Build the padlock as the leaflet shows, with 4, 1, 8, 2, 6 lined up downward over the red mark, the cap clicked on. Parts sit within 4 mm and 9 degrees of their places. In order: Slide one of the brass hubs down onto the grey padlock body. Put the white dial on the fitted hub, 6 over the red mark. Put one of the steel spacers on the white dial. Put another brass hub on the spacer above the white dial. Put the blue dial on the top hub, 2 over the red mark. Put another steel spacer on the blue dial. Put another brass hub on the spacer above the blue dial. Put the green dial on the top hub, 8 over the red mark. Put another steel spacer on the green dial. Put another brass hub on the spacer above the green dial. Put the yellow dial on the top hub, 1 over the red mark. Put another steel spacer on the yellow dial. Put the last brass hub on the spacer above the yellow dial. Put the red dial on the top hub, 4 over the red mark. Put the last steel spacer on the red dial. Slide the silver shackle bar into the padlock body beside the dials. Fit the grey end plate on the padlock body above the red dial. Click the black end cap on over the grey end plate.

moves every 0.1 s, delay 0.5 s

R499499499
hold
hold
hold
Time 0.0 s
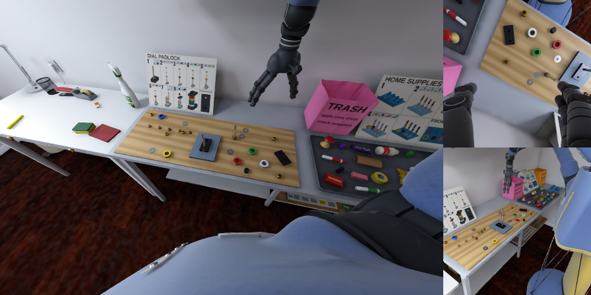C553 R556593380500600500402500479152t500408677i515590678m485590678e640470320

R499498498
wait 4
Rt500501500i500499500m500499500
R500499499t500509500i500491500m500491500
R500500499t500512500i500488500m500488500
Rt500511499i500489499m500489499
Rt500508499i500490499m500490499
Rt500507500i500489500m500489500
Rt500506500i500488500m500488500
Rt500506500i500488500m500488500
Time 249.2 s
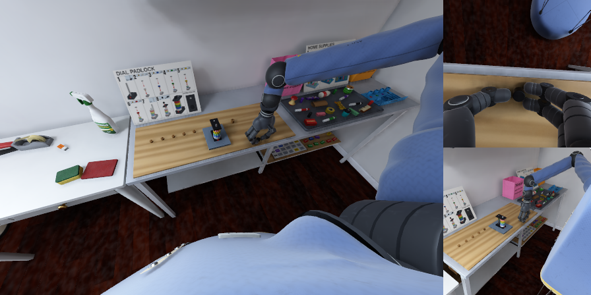C553 R554660380500600500405500469017t500480659i515519660m485519660e646528349

Rt500508496i500497497m500495497
Rt500505497i500497498m500497498
R499497499t500505499i500496499m500496499
R499492499e501496498
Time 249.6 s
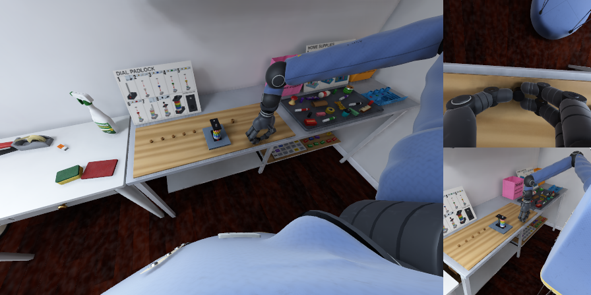C553 R554660380500600500405500469013t500480659i515515661m485516661e646528349

R498486499m500495498e501492497
R489476500t500506498i500495498m500494498e494488501
R478467500i500494497e486484506
R465463501t500506497m500493497e477479512
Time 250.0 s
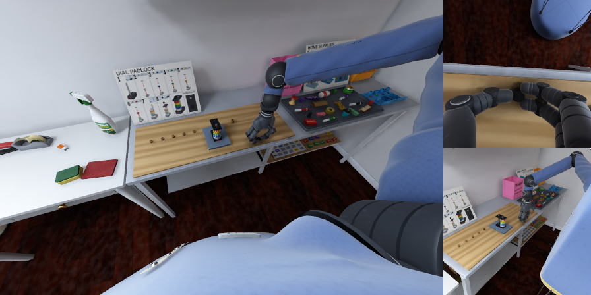C553 R554660380500600500405500469010t500482657i515515659m485516659e646528349

R458464502t500507497e469478516
R454465503i500493496e466478517
R454466503m500492496e464479516
R453466503e463479515
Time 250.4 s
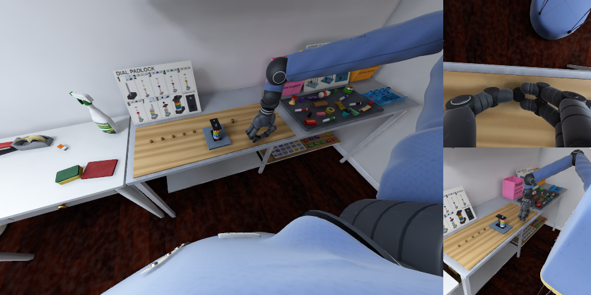C553 R550653380500600500405500470010t500483658i515515660m485516660e643522350

R452469502e461481515
R449476502e458486517
R446483503e454490518
R448491503e455495517
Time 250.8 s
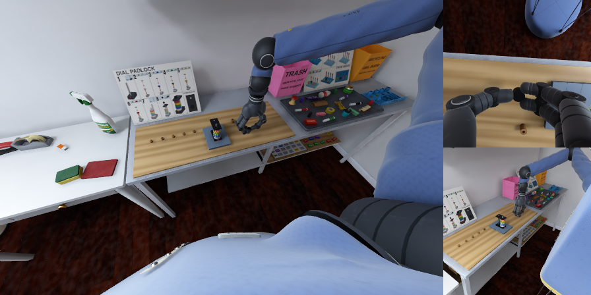C553 R534638381500600500405500470010t500483658i515515660m485516660e629512357

R454495502e461499514
R466498501e472501510
R479498501
R490498500
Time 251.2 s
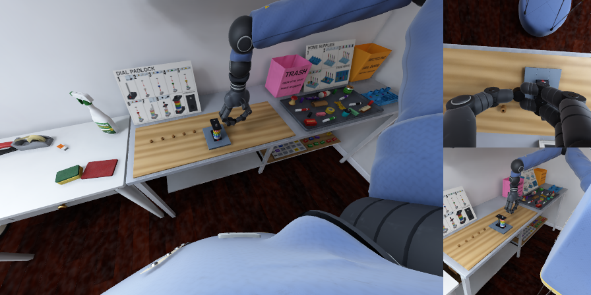C553 R513627383501600500405501470010t500483658i515515660m485516660e610504364

hold
R499499499
hold
hold
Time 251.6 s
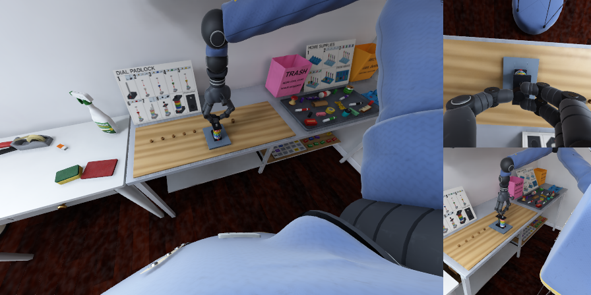C553 R497626384501600500405501470010t500483658i515515660m485516660e597503368

hold
hold
hold
hold
hold
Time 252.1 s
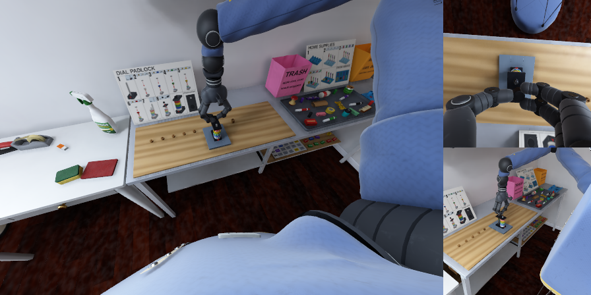C553 R495626384500600500405500470010t500483658i515515660m485516660e596503368

hold
R503504495499500503500
R506510492499500506500
R507513493499500506500
R504511495
R500509497
R498506498500500501500
R499503498
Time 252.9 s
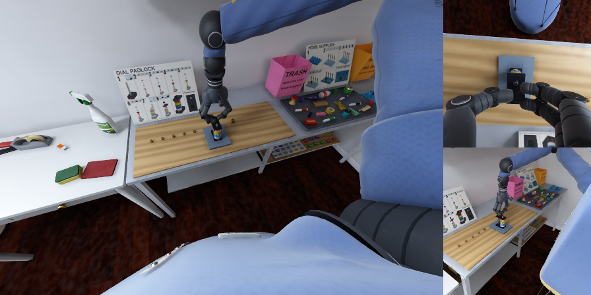C553 R496628383496600499405496470010t500483658i515515660m485516660e601506368

hold
R500499499
hold
Ri500492496m500491495
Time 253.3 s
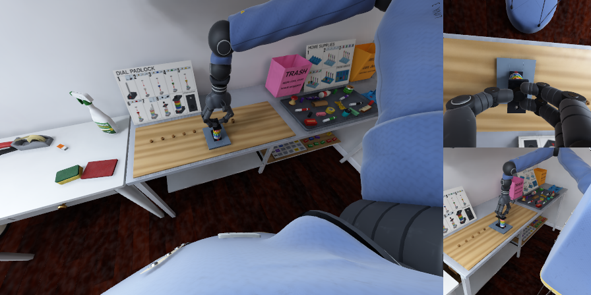C553 R497632382493600499405493470010t500483658i515515660m485516660e604510368

R499500499
R499502499t500508497
R499502499
R500502499
R500502499
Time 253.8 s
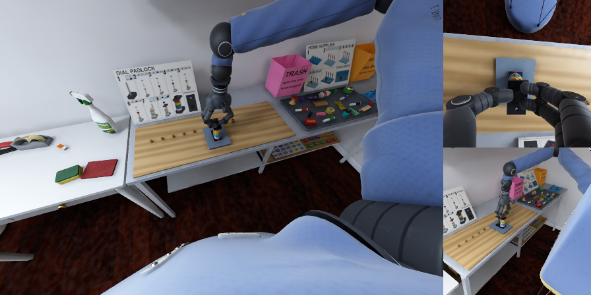C553 R497633382492600498405492470010t500483658i515515660m485516660e605511368

R499502499
R499503499
R499504499
hold
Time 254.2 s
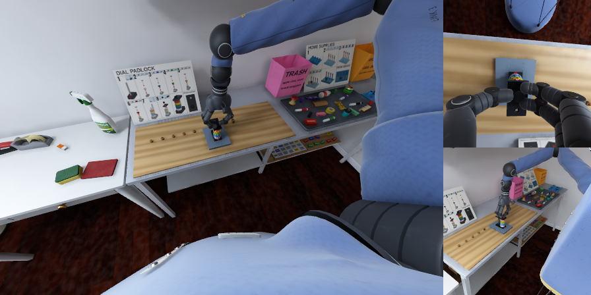C553 R497634382492600498405492470010t500483658i515515660m485516660e605511369

R500503499
hold
hold
R500501499
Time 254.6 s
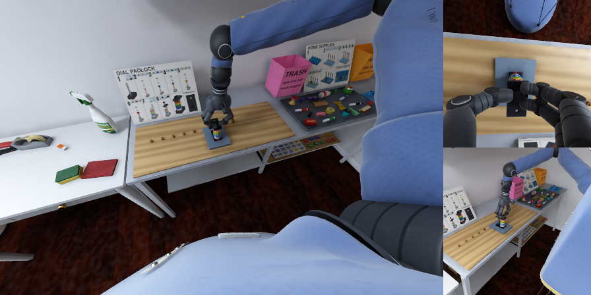C553 R497634382492600498405492470010t500483658i515515660m485516660e604512369

R500500499e498499500
R500498499
R500497499
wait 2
Rt500504498i500496497m500495497
Rt500499500i500499500m500499500
Rt500498500i500501500m500501500
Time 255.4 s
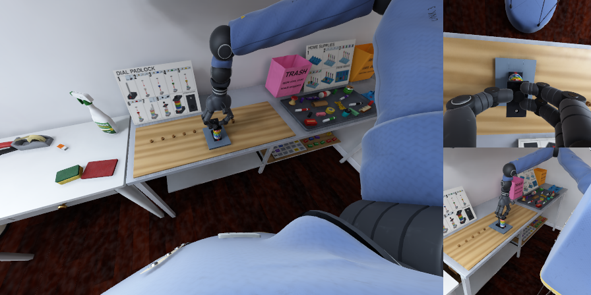C553 R497634382492600498405492470010t500483659i515515660m485516660e604511369

Rt500497500i500503500m500503500
Rt500496500i500504500m500504500
Rt500493500i500508499m500507499
Rt500495500
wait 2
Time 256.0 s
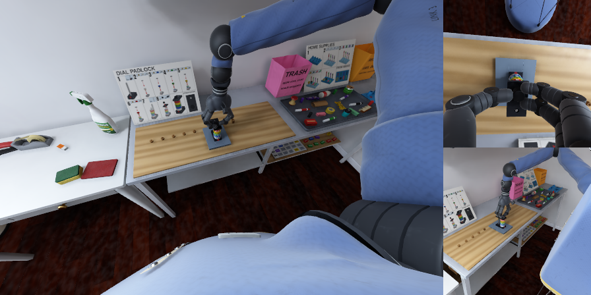C553 R497634382492600498405492470013t500481659i515516661m485517661e604511368

hold
R499495499
R499489499
R499479499t500492500i500507500m500507500
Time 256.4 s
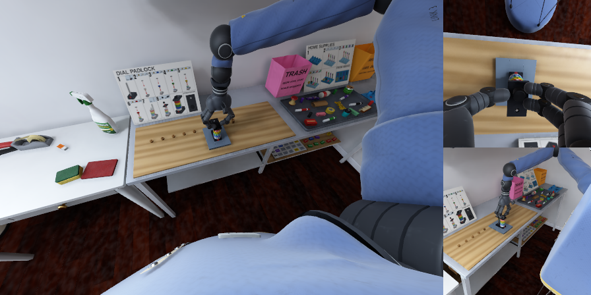C553 R497634382492600498405492470026t500475659i515523660m485523660e604511368

R499470498500500499500t500491500i500509500m500509500
R504461498500500498500e502478490
R511456499500500497500e508474486
R522457499501500497500i500501500e517475482
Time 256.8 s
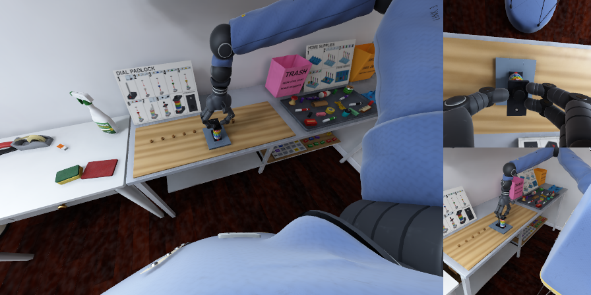C553 R497632382492600499405492470027t500474659i515524660m485524660e605510368

R533462499501500496500e524480480
R538469498500500496500e525478477
R537477499e522474474
R529483499500500498500e516480479
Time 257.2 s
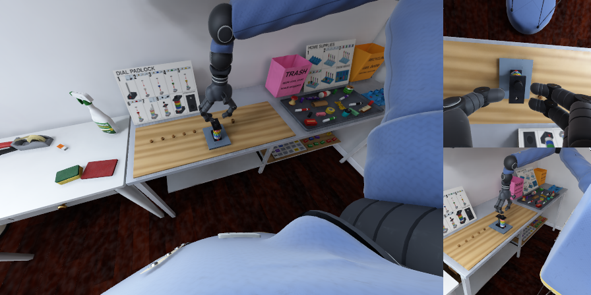C553 R499618382494600499405494470044t500466659i515533660m485533660e607501364

R520488499500500498500
R511493499500500498500
R504497499
hold
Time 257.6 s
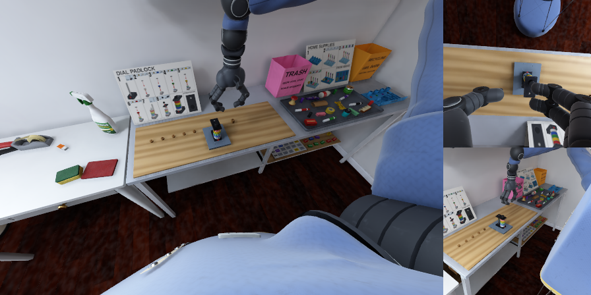C553 R514605382498600500405498470045t500465659i515533660m485533660e617491354

hold
hold
hold
hold
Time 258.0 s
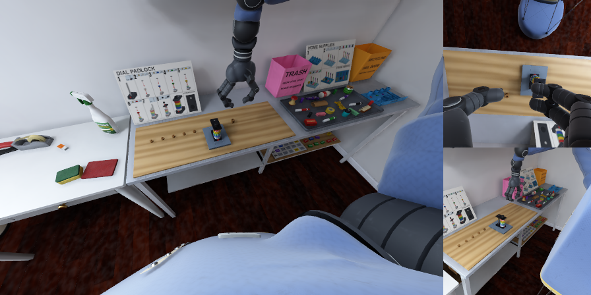C553 R520602382500600500405500470045t500465659i515533660m485533660e620488350

hold
hold
hold
hold
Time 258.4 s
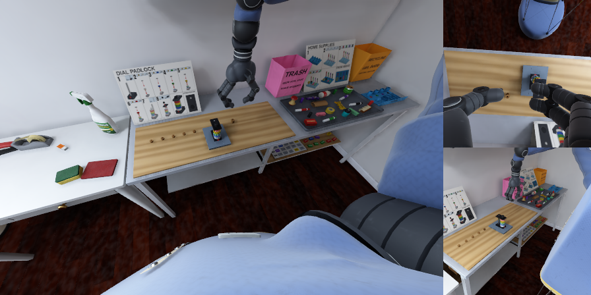C553 R520602382500600500405500470045t500465659i515533660m485533660e620488350

hold
hold
hold
hold
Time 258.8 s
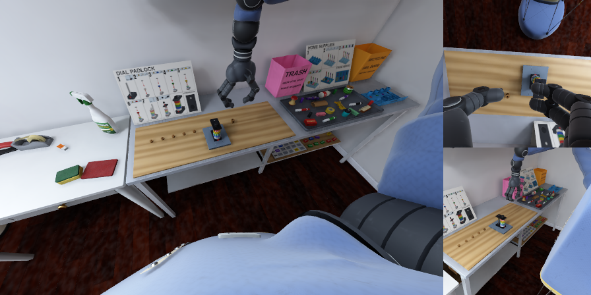C553 R520602382500600500405500470045t500465659i515533660m485533660e620488350

hold
hold
hold
hold
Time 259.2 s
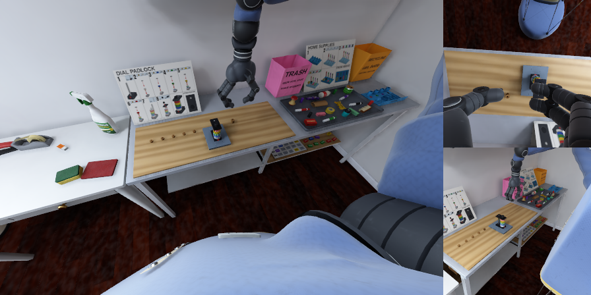C553 R520602382500600500405500470045t500465659i515533660m485533660e620488350

done
